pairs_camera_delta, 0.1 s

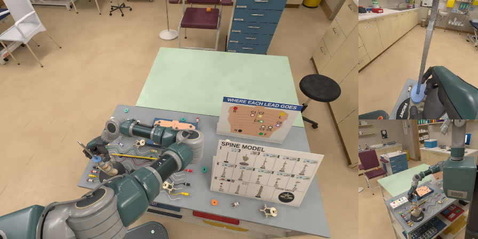R -376 187 830, -9 90 43, -97 -17 16, 36, tips 15 12 112, 15 82 112, 6 45 69, -10 40 61, -21 40 56. Base. Camera 969, -5 -58 -82

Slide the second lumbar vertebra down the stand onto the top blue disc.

position x=+0 y=+0 z=+0 grip=-1 thumb thumb_x=+0 thumb_y=+0 thumb_z=+0 index index_x=+0 index_y=+0 index_z=+0 middle middle_x=+0 middle_y=-1 middle_z=+4 ring ring_x=+0 ring_y=+0 ring_z=+3 little little_x=+1 little_y=+0 little_z=+2 | base forward=+0 left=+0 turn_left=+0.0
